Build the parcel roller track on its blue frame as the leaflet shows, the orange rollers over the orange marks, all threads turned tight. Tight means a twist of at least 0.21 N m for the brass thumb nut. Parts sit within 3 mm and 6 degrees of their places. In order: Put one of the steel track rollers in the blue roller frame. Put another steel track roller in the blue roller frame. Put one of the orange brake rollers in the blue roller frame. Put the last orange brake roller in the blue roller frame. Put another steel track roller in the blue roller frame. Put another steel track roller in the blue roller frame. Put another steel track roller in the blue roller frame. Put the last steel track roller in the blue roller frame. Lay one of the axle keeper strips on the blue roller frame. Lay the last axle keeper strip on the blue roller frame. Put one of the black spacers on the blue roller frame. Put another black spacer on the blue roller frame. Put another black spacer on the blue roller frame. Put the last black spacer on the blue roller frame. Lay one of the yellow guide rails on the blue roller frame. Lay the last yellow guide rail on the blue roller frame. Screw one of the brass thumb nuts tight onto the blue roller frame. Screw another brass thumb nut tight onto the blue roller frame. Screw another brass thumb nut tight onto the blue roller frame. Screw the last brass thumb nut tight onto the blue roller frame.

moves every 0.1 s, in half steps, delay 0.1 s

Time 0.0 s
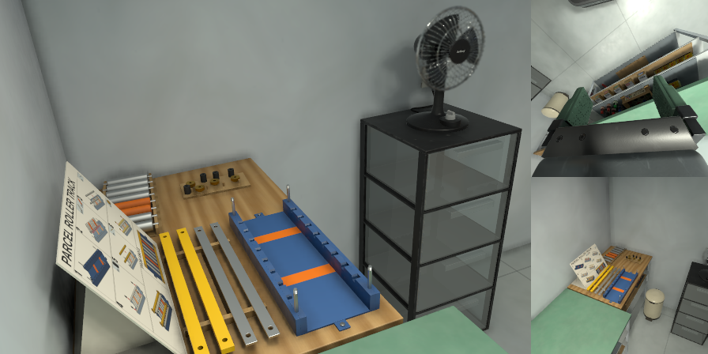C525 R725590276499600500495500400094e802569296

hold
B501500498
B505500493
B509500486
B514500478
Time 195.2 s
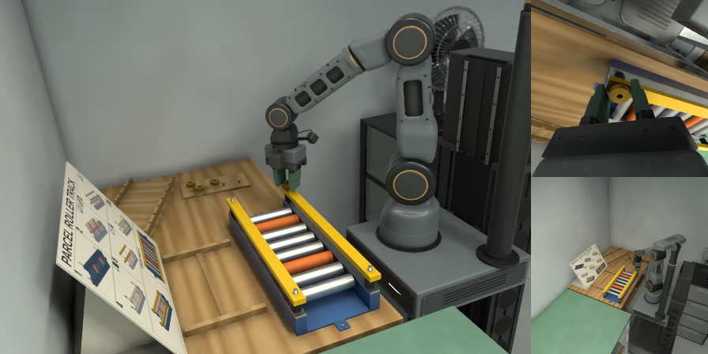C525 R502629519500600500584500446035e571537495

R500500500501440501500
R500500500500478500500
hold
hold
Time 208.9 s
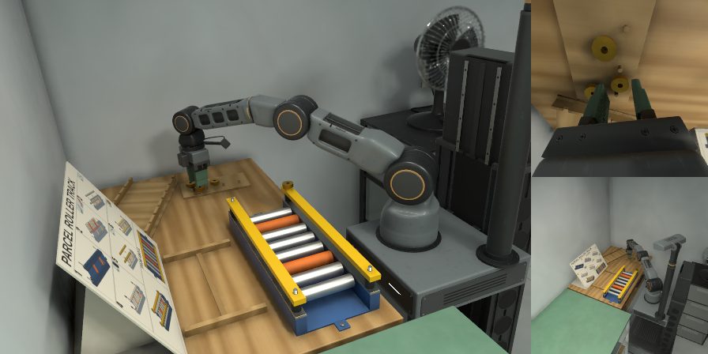C525 R434642562500600500556500417037e510585525

hold
hold
R500514500
R501526499
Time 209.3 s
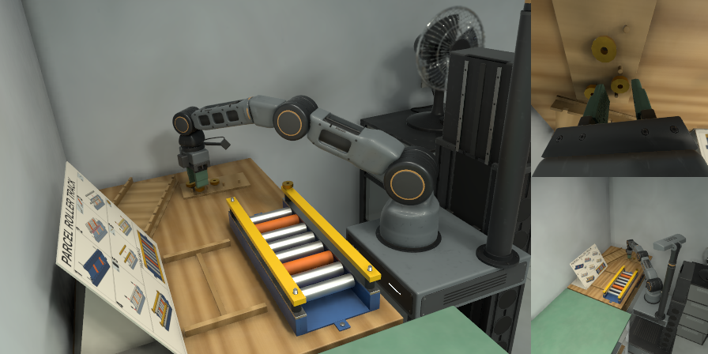C525 R434642562500600500556500417037e510585525

R500530497
R500520497
R500512500
hold
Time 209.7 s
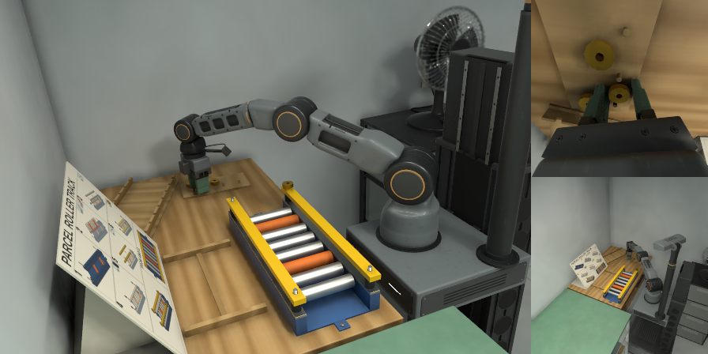C525 R434647561500600500556500417037e510586525

hold
hold
R500498500500500500463
hold
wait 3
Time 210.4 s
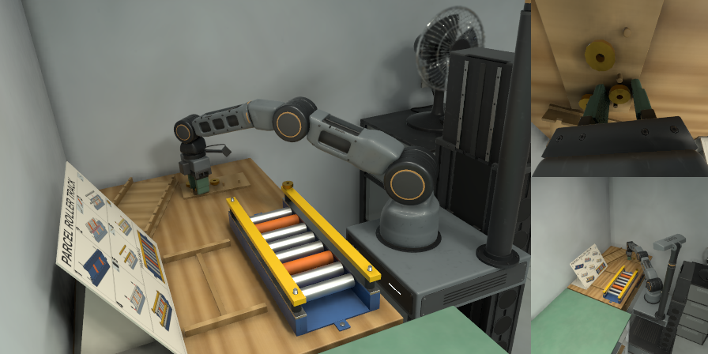C525 R434647561500600500556500417037e510586525

hold
hold
hold
R500488500
R500466500
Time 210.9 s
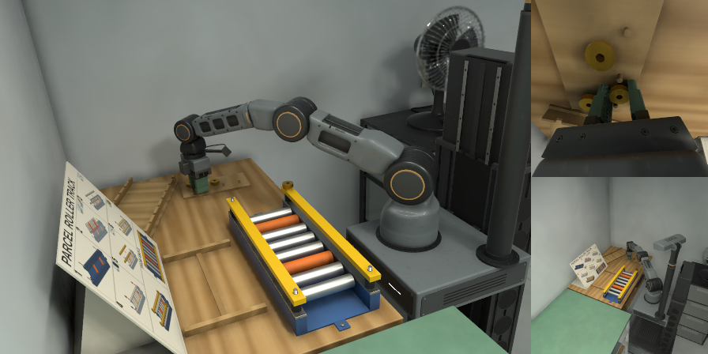C525 R434647561500600500556500417027e510586525

R504438493500492500500
R510418482500480500500
R519414462500460500500
R530424441500438500500
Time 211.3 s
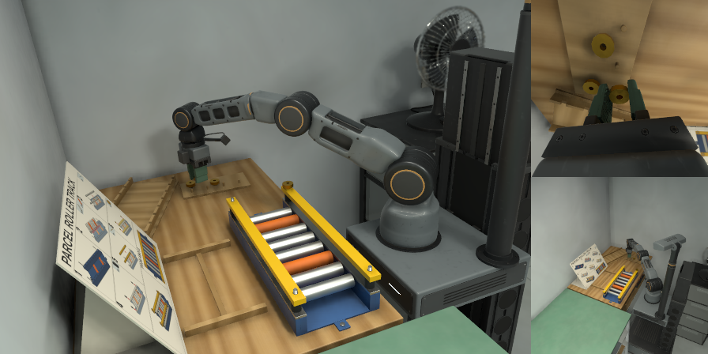C525 R435635560500600500562500421027e512581524

R539442428500424500500
R542462425500418500500
R540478426500418500500
R540488426499418499500
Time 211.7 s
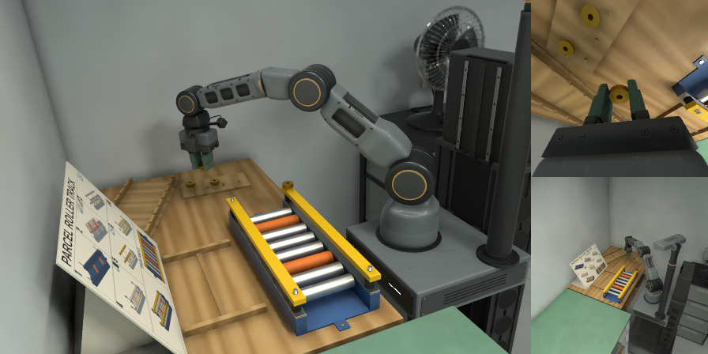C525 R443623545499600501593501464027e521563515

R543494426499418499500
R542498425499418501500
R542498425499418501500
R540500426500418500500
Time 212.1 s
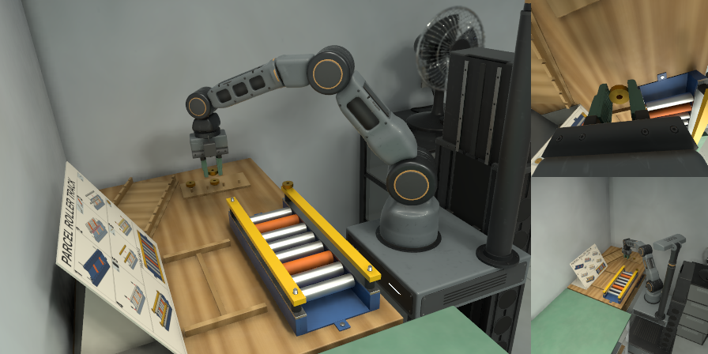C525 R452621529499600500597501525027e532552506

R540504426500420500500
R540508429500420500500
R534514437500430500500
R527522450499446499500
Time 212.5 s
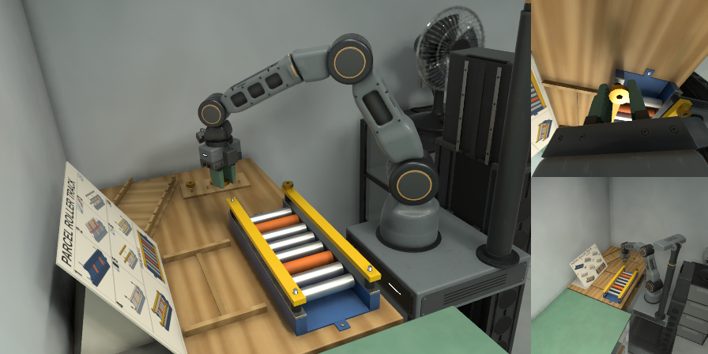C525 R461622513498600500564501576027e541545500

R519520468499464499500
R507510487
hold
hold
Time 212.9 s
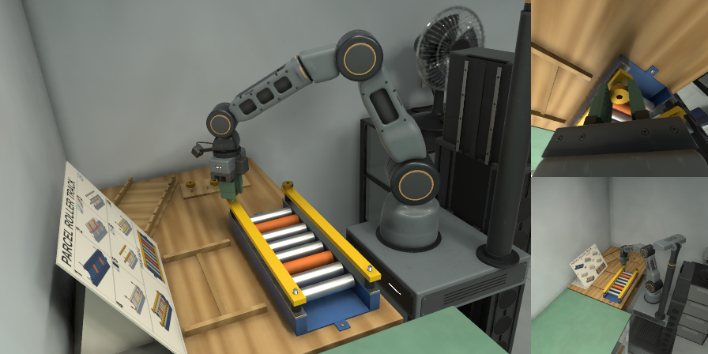C525 R466626505499600500540501592027e544544497

hold
R500502500
R500504500
R500506500
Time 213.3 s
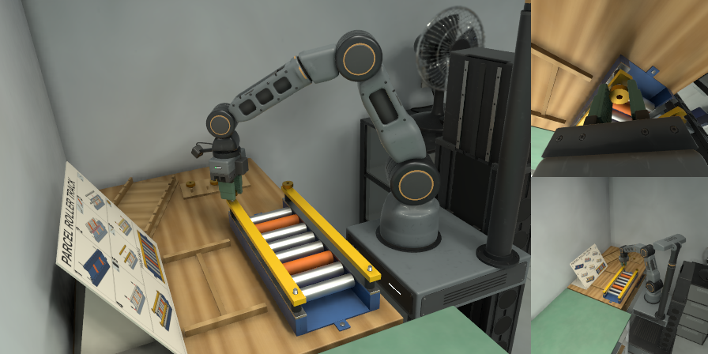C525 R466627505499600500541501591027e543544497

R500506500
R500508500
R500506500500506500500
R500502500500544500500
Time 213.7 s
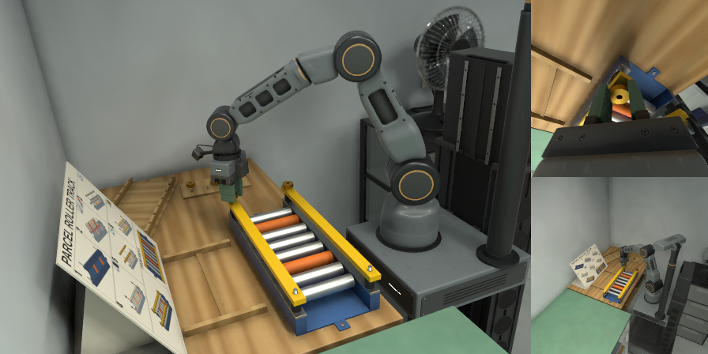C525 R466628505499600500541501591027e543544497

R501502501500586500500
R500502500499606499500
R500502500499608499500
R500502500500608500500
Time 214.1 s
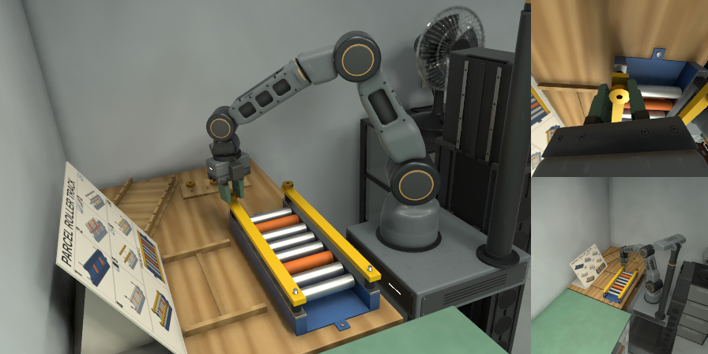C525 R466628505499600500587501549027e543544497

R500502500500608500500
R499502501499608499500
R499502501499608499500
R500502503500608500500
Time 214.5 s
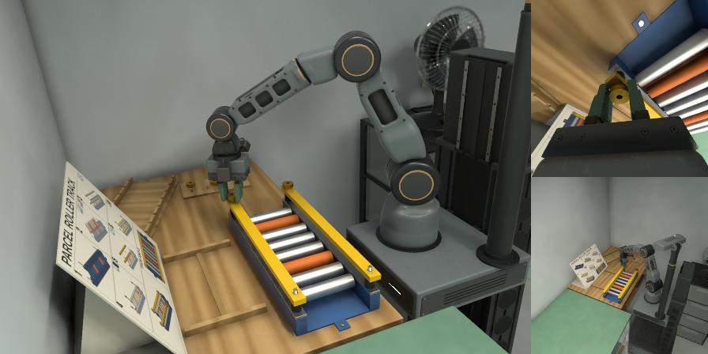C525 R466628505499600500596501471027e542545497

R500502503499608499500
R500502503499608499500
R500502503499610499500
R500502503499610499500
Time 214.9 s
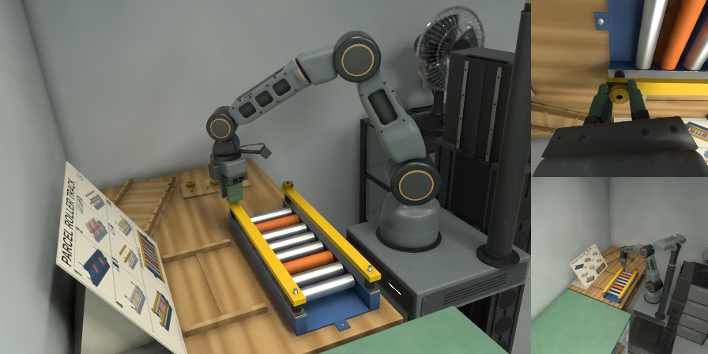C525 R466628505499600499544500410027e543544497

R500502503499608499500
R500502503499608499500
R500502503499608499500
R501502501499608499500
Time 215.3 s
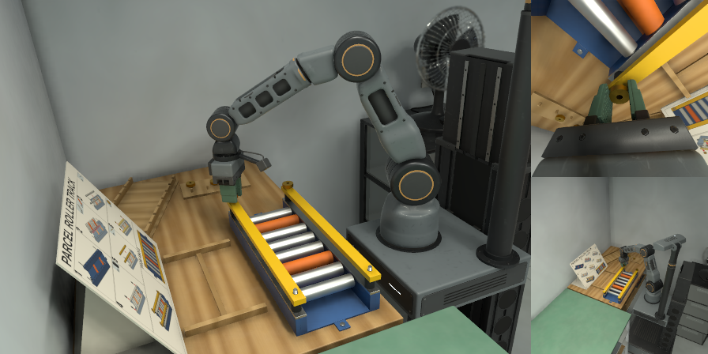C525 R466628505499600500465499406027e543544497

R501502501499608499500
R501502501499608499500
R500502503499608499500
R500502503499610499500
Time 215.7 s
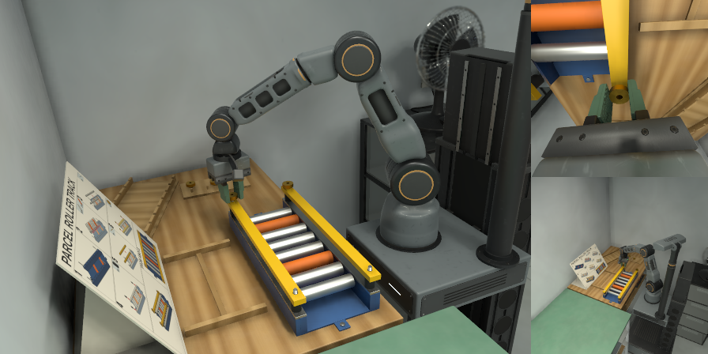C525 R466628505499600499408499461027e543544497

R501502501500610500500
R501502501500608500500
R501502501499608499500
R501502501500608500500
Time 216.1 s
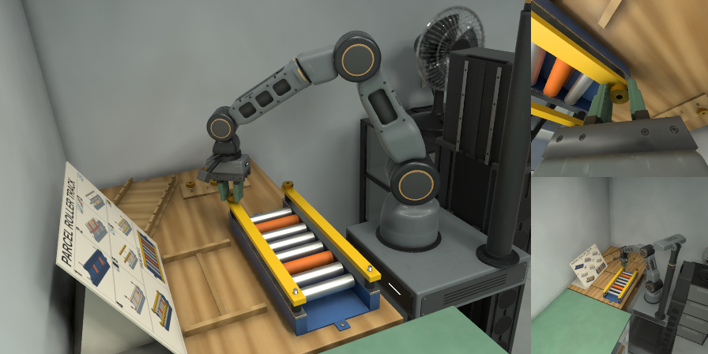C525 R466628505499600499409499541027e543544497

R501502501500608500500
R501502501499608499500
R501502501499602499500
R501502501499564499500
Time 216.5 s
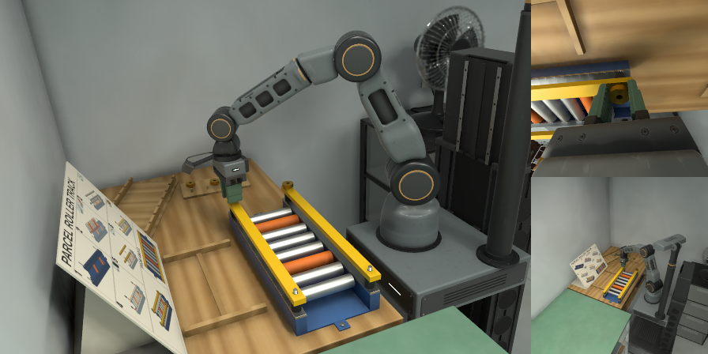C525 R466628505498600500467500594027e543544497

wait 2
R501502501499500499500
hold
R501502501499500499510
R501502501499500499508
hold
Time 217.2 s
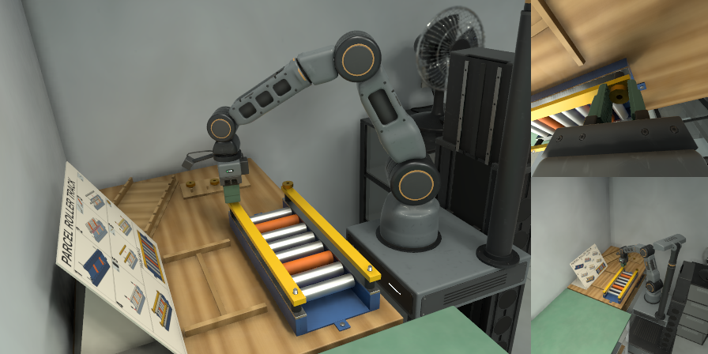C525 R466628505499600500485500599027e543544497

hold
R500500500500498500500
hold
R500500500500492500500
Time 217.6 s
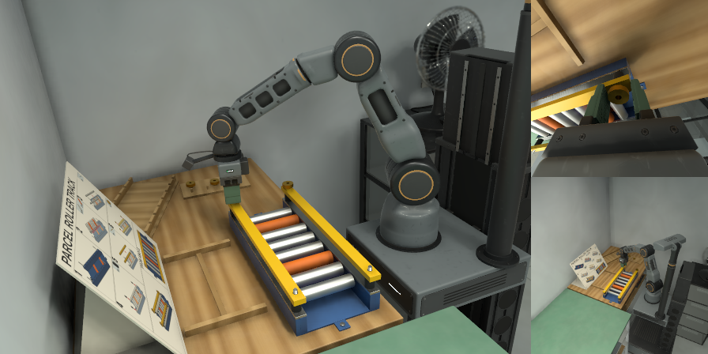C525 R466629506499600500485500599035e543544497

R500500500499456499500
R500498500499418499500
R500498500500400500500
R499498501500396500500
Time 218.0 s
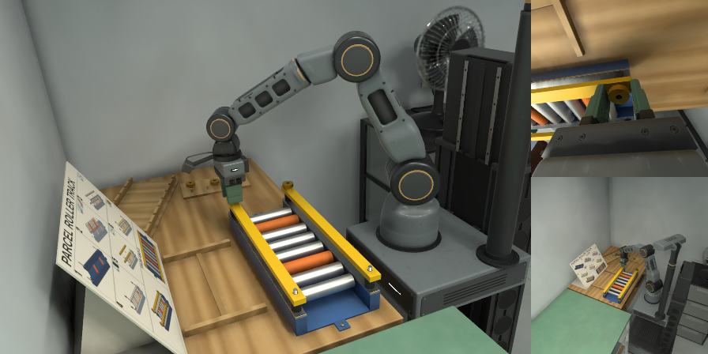C525 R466628506500600499455501589035e542545497

R497498500500396500500
R499498499500396500500
R500498500500396500500
R500498500500396500500
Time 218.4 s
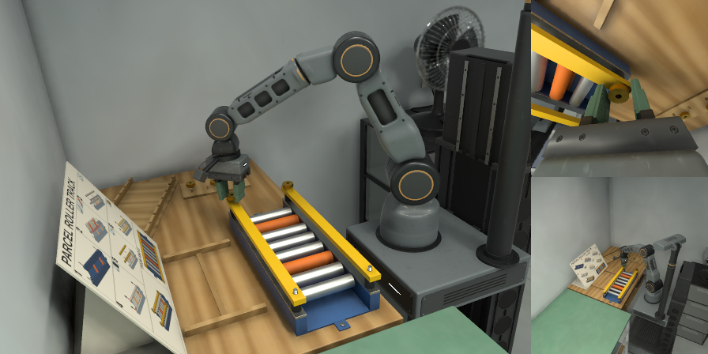C525 R465628505500600500405500531035e542545497

R500498500500396500500
R500498500500396500500
R500500500499396499500
R500500500499396499500
